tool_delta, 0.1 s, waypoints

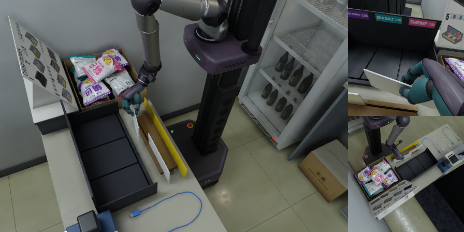R -109 945 776, 14 87 -48, -96 1 -27, 0, tips 15 37 124, 23 51 125, 6 52 124, -10 44 56, -22 41 51. Base. Camera 1896, 6 77 63, 100 -8 0

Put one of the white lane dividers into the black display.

R508534507479500534500t501510497i499495498m500498499r500500500l501498502 B500500500
